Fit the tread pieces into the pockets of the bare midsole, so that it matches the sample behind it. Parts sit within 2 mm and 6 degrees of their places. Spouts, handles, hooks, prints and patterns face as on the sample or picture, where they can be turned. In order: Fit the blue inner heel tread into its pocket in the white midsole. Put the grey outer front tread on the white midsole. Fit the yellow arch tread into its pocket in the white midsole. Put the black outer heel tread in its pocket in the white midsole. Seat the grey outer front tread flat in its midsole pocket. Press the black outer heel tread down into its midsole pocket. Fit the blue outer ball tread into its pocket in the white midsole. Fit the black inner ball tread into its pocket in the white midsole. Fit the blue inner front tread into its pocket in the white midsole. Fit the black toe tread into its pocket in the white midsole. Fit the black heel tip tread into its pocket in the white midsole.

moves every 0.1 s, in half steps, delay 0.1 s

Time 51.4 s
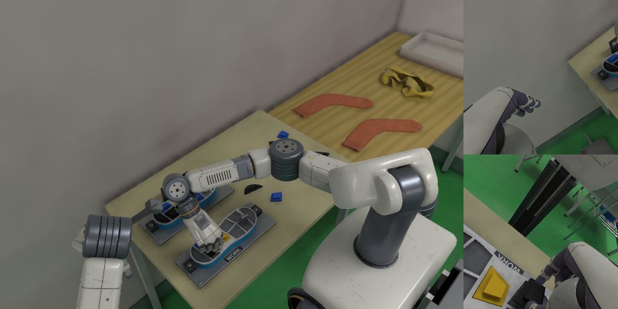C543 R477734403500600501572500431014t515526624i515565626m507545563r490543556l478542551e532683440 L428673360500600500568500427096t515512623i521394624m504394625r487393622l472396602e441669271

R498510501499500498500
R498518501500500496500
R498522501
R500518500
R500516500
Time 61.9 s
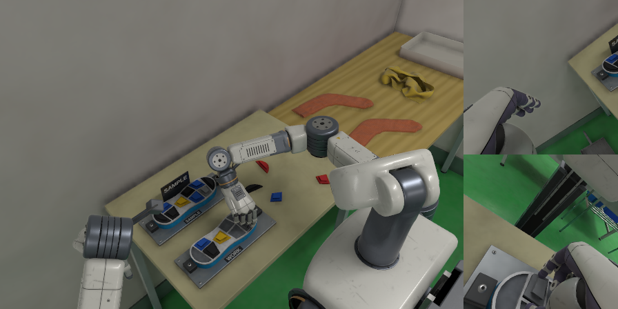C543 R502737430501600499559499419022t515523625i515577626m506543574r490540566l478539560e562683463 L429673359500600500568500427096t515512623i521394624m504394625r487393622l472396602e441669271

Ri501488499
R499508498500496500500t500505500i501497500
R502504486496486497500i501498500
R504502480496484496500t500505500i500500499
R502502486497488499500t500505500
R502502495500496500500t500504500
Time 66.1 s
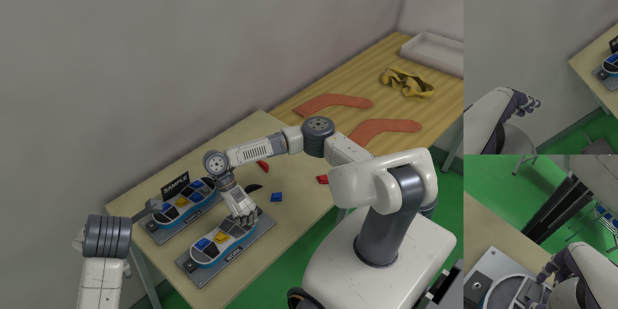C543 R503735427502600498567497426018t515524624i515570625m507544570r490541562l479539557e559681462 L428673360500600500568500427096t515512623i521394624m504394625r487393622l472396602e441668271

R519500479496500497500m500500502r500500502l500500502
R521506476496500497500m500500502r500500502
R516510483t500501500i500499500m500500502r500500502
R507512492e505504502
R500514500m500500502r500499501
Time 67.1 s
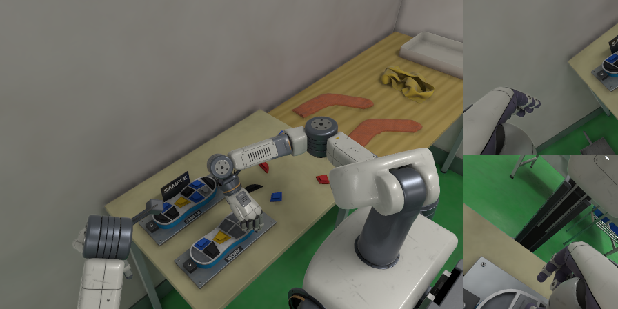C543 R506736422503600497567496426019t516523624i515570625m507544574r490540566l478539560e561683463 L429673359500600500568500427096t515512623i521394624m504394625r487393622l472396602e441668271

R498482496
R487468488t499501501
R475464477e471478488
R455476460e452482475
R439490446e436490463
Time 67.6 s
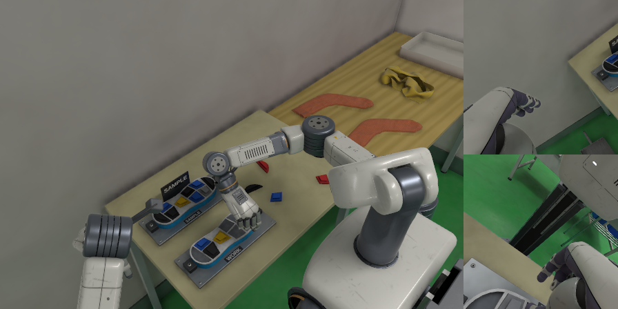C543 R502730418504600496567494426018t515524625i515570625m507544574r490540566l478539560e556680461 L429673359500600500568500427096t515512623i521394624m504394625r487393622l472396602e441669271

R425498435t500499499
R419500429
R427502434
R440504443e440500443
R458506461
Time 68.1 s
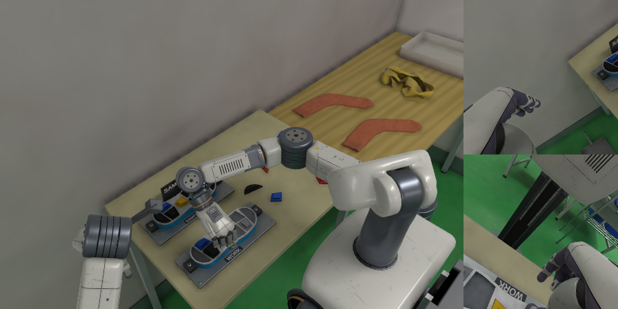C543 R484730402505600496567493426019t514523624i515570625m507544574r490540566l478539560e537681446 L428673359500600500568500427096t515512623i521394624m504394625r487393622l472396602e441669271

R473508478
R488506490
hold
R500500500
hold
hold
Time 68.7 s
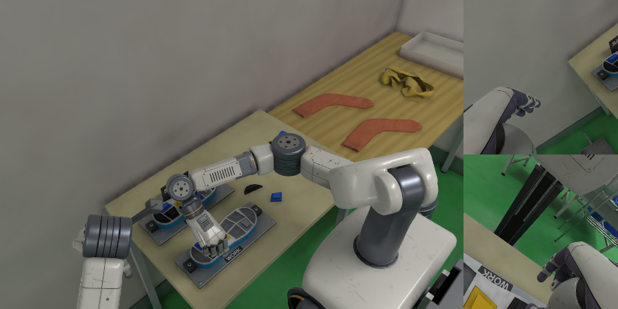C543 R480731399504600496567494426019t514523624i515570625m507544574r490540566l478539560e534681442 L429673360500600500568500427096t515512623i521394624m504394625r487393622l472396602e441669271

R499512503
R496522506
R496524506
R497518504
R498514501
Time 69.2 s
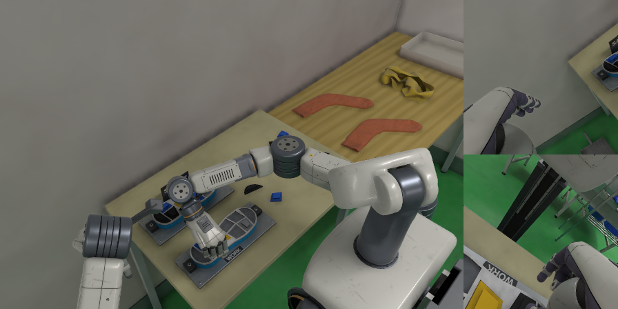C543 R480735400504600496567494426019t515523624i515570625m507544574r490540566l478539560e534683442 L428673360500600500568500427096t515512623i521394624m504394625r487393622l472396602e441669271

R498514501
R498516501t501501500
R500518500t501501501
hold
hold
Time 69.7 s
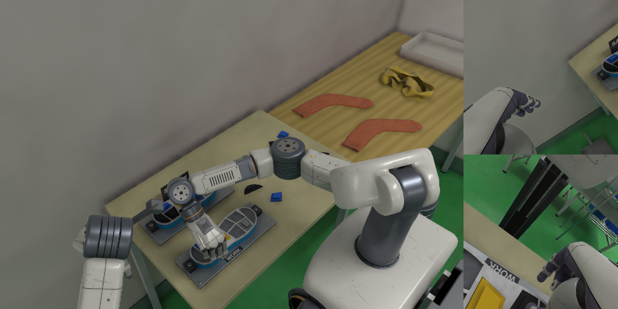C543 R480736400503600497567495426019t515523624i515570625m507544574r490540566l478539560e534683441 L429673359500600500568500427096t515512623i521394624m504394625r487393622l472396602e441669271

hold
R501518502
hold
R501508502t500495501i500504500
R503492505496502497500t501494501e505492506
R509480518497510499500t501493501i500503500
R517472538496522502500
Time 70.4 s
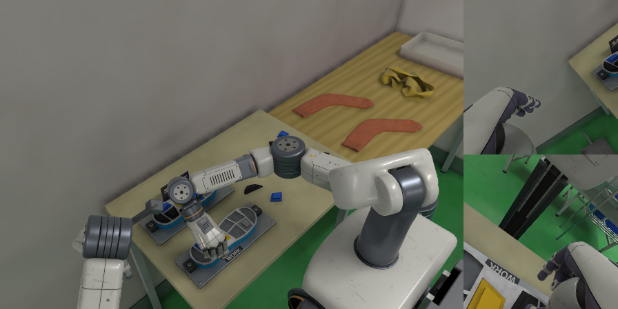C543 R480734401503600496566495425025t515519625i515574625m507544574r490540566l478539560e535682443 L428673359500600500568500427096t515512623i521394624m504394625r487393622l472396602e441669271

R532476564497536504500t500500499
R546488591497550504500e598500583 L503498501
R553498610498560505500e620500587
R557500622497566508500e642500583
R561500626497570508500t499501500e649502570
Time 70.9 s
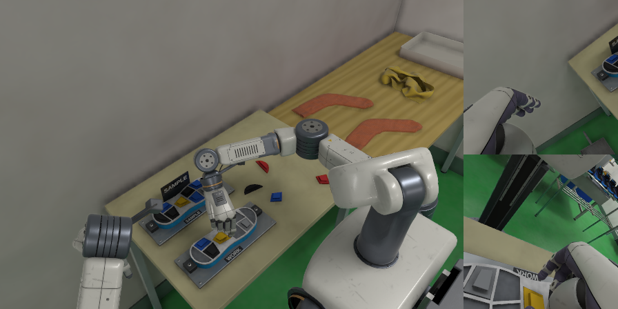C543 R490731424496600494528496404025t516519624i515574625m507544574r490540566l478539560e561681463 L428673360500600500568500427096t515512623i521394624m504394625r487393622l472396602e441669271

R563498625499570507500e645500553
R564500627501570506500e644498537
R562500628504572507500e640498524
R559500627504572507500e632492512
R558500625504570507500
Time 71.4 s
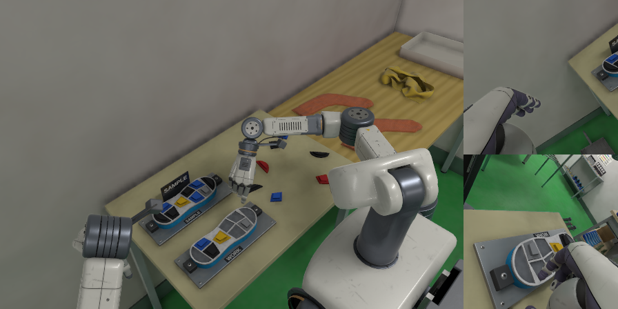C543 R505731456488599500466496406024t515520624i515574625m507544574r490540566l478539560e596681472 L429673360500600500568500427096t515512623i521394624m504394625r487393622l472396602e441669271

R558500625505570506500
R560502624507570505500
R561500626509570504500e585490486
R559500627508570503500e571486485
R557500623508570503500e560486486 Le500498500
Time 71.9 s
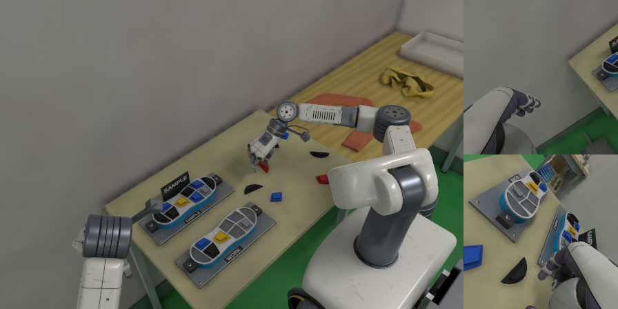C543 R520731489488598514418498442024t515520624i515574625m507544574r490540566l478539560e619679470 L429673360500600500568500427096t515512623i521394624m504394625r487393622l472396602e441668271

R557502623508570503500e549488486
R557502623507570501500
R555498627509572500500
R555506627508572498500
R557518626510570497500
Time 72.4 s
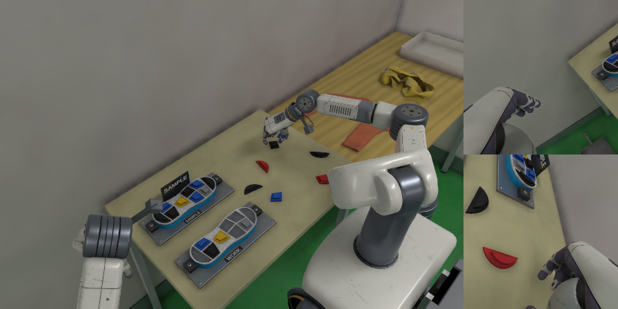C543 R535731521499597524400499501024t515520624i515574625m507544574r490540566l478539560e627677467 L429673360500600500568500427096t515512623i521394624m504394625r487393622l472396602e441669271

R551532615510564497500e482496509
R542544602507556496500
R530542577505544497500
R520538553504530498500
R512526528504516498500
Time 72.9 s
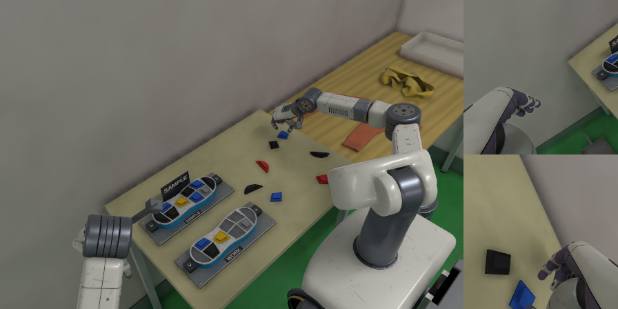C543 R545740544512596526410500543024t515520624i515574625m507544574r490540566l478539560e622678469 L428673360500600500568500427096t515512623i521394624m504394625r487393622l472396602e441669271

R504514512
hold
hold
hold
hold
hold
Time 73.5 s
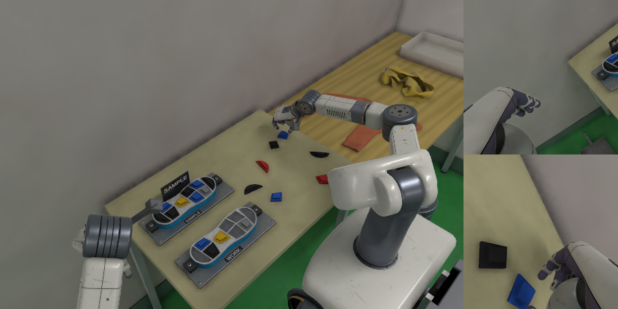C543 R546742545513596527411500546024t515520624i515574625m507544574r490540566l478539560e621678469 L428673360500600500568500427096t515512623i521394624m504394625r487393622l472396602e441669271

R500510500t500504500i500496500
R502522499
R502526499t500504500i500496500
R500520500t500504500i500496500
R500512500i500496500
R500506500t500504500i500496500
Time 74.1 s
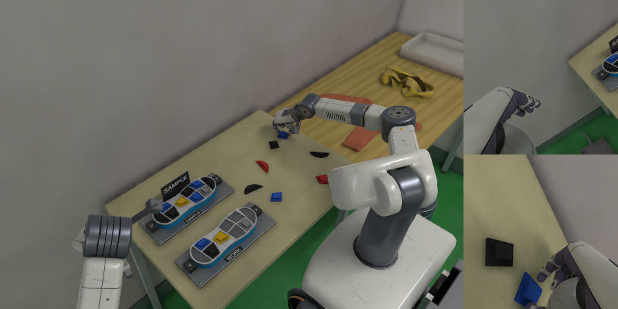C543 R546746545513596526411500546016t515525624i515569625m507544574r490540566l478539560e621680469 L428673360500600500568500427096t515512623i521394624m504394625r487393622l472396602e441669271

R500502500t500504500i500496500
Rt500504500i500495500
Rt500499500i500495500
Ri501495500
Rt501505499i501496499l500500499
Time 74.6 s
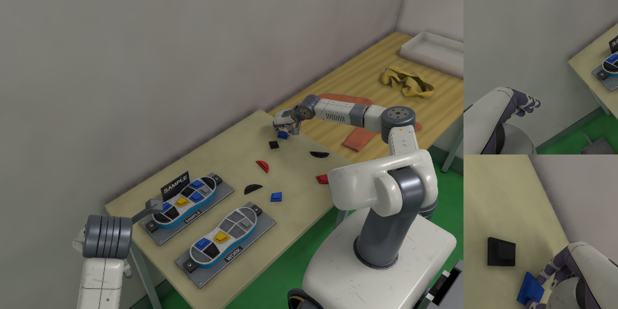C543 R546747545513595527411499546013t514526624i515564626m507544574r490540566l478539560e621680469 L428673359500600500568500427096t515512623i521394624m504394625r487393622l472396602e441669271

Rt501512497i501492497m500500497r500500498l501500497
Rt502516496i502489496r500500497
R500496500i502488496m500500497r500500497l501501497
R500486500t501513497i502487496m500500497r500500497l501500497
R496470493500504500500m500500497r500500497l500500498
R491454478500510500500t501512497m500500497r500500497l500500498
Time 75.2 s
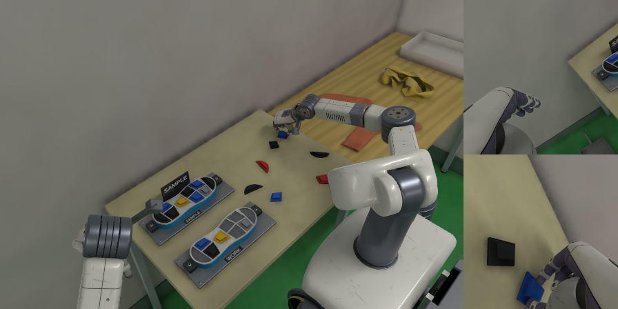C543 R546745545513595527411500546010t515529624i515564625m507544570r490540562l479539556e621679469 L428673360500600500568500427096t515512623i521394624m504394625r487393622l472396602e441669271

R478446453499520498500
R469446429499530498500t500508498i501490497m500500497r500501497l500501498
R457458405500540500500t501509498i502489497m500500497l500501498
R452476390500548500500t501511497i502488496m500500497r500501498l500501498e487484504
R445490382500552500500t501512497i502487496m500500497r499501498l500501498e461484511
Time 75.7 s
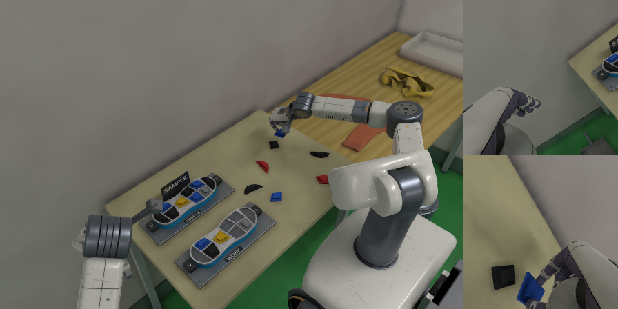C543 R540734529519595523424500565010t515529624i515564625m507544566r490541558l479541553e623674469 L428673359500600500568500427096t515512623i521394624m504394625r487393622l472396602e441669271

R443496378500554500500m500501498
R445502378498554501500r499501499l500501499
R444502376497554499500r500502499
R445502378497554499500e394500511
R444502376499554498500e377504506
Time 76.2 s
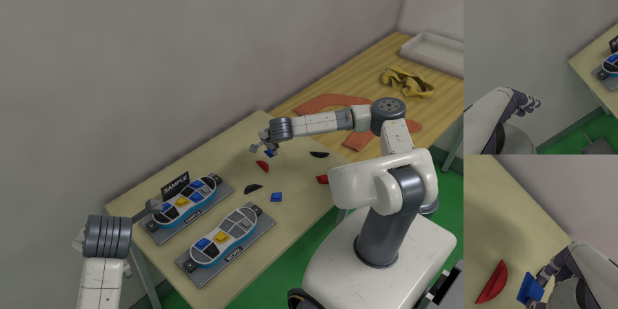C543 R527733498527596512461499592011t515529624i515564625m507545563r490543556l478542551e604674472 L429673360500600500568500427096t515512623i521394624m504394625r487393622l472396602e441669271

R446502375499554498500e376504498
R445504373496554497500e366482487 Le502498499
R446502375497554499500e361456473
R447500377497554499500e360436458
R446500375497554499500e362436444
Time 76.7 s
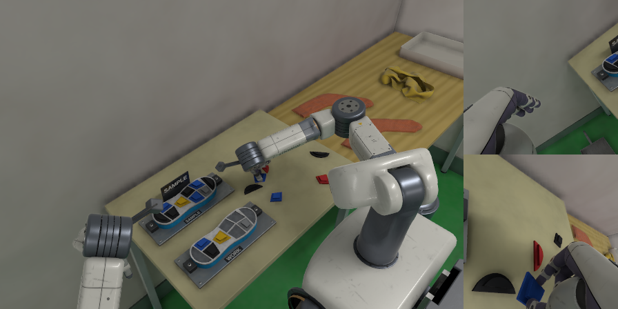C543 R514733467529596499506499600011t515529624i515564625m507545563r490543556l478542551e572667468 L428673360500600500568500427096t515512623i521394624m504394625r487393622l472396602e441668271

R446502375496554497500e369438431
R448500374496554497500e377442421
R450500378497554499500e393462420
R451500386498552501500e410476422
R459502400498544501500e428500438
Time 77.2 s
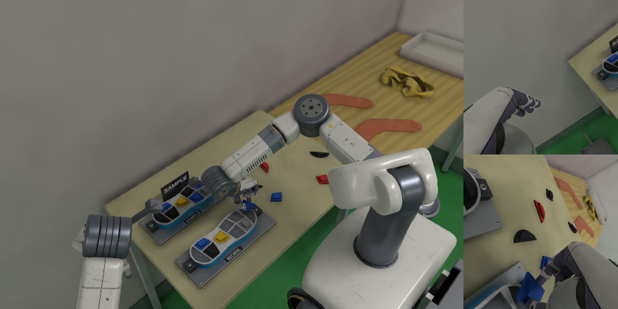C543 R501733436526596486549499587011t515529624i515564625m507545563r490543556l478542551e544655449 L428673359500600500568500427096t515512623i521394624m504394625r487393622l472396602e441668271

R468504422497534499500e453520461
R478506448497522499500e473532482
R488504472498512501500e488526495
hold
hold
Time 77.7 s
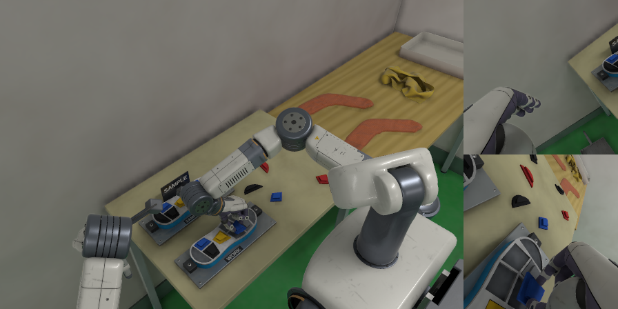C543 R495734421522596481567500574011t515529624i515564625m507545563r490543556l478542551e537660444 L428673360500600500568500427096t515512623i521394624m504394625r487393622l472396602e441668271

hold
hold
R497510499501498497500
R496520497502494495500e490524494
R496522497e492530497
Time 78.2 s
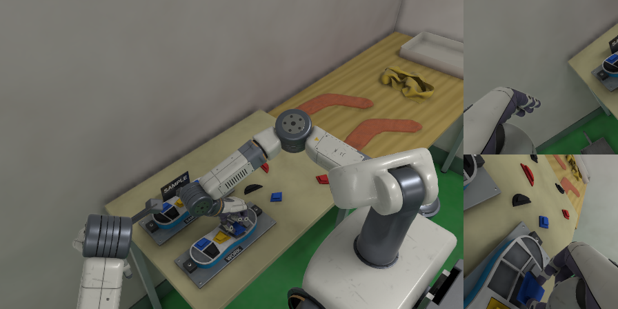C543 R495735420524595481566498575011t515529624i515564625m507545563r490543556l478542551e535662443 L429673360500600500568500427096t515512623i521394624m504394625r487393622l472396602e441668271

R497516499e500528504
R500516500e504526507
R500516500e503524505
R500510500e502516504
R500510500
